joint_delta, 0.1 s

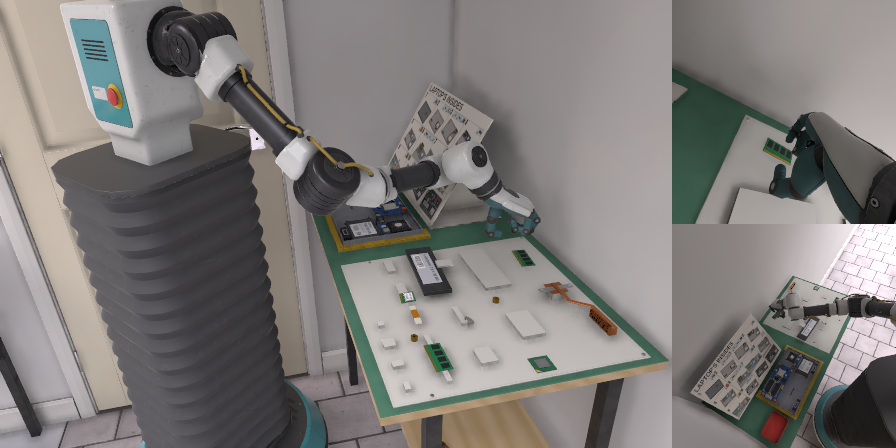R joints 2 46 76 16 -55 52, 412 -625 47, 2 -2 -100, 63 -78 2, 22, tips 17 21 106, 17 73 108, 6 44 74, -10 40 66, -22 39 60. Torso joints 436. Base. Camera -605 -1017 642, 66 59 -46, 63 -77 -7

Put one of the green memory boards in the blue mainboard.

R546495413533559413500t500500500i500500500m500500500r500500499l500500499 B500500500
